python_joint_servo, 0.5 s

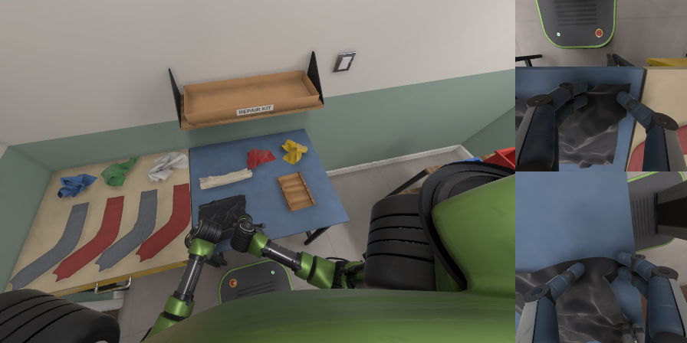R joints -53 -16 108 -37 -74 -112, 316 -14 797, 0 0 -100, -98 18 0, 47, tips 0 -33 145, 12 30 146, -12 32 146. L joints -28 -22 113 -36 -103 -73, 299 170 798, 0 -5 -100, 11 99 -5, 41, tips 0 31 145, 12 -27 147, -12 -27 147. Torso joints 678. Base. Camera 98 -16 1669, 51 -12 -85, -23 -97 0
right.servo_j([-0.924, -0.283, 1.880, -0.640, -1.298, -1.956])
right.gripper.move(0.047)
right.move_thumb(0.000, -0.033, 0.145)
right.move_index(0.012, 0.030, 0.146)
right.move_middle(-0.012, 0.032, 0.146)
left.servo_j([-0.482, -0.384, 1.969, -0.620, -1.795, -1.277])
left.gripper.move(0.041)
left.move_thumb(0.000, 0.031, 0.145)
left.move_index(0.012, -0.027, 0.147)
left.move_middle(-0.012, -0.027, 0.147)
torso.move(0.678)
base.move(0.000, 0.000, 0.000)

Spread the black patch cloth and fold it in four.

right.servo_j([-0.937, -0.289, 1.884, -0.643, -1.305, -1.944])
right.gripper.move(0.027)
right.move_thumb(0.000, -0.023, 0.144)
right.move_index(0.012, 0.022, 0.145)
right.move_middle(-0.012, 0.022, 0.145)
left.servo_j([-0.461, -0.388, 1.969, -0.622, -1.780, -1.293])
left.gripper.move(0.028)
left.move_thumb(0.000, 0.028, 0.146)
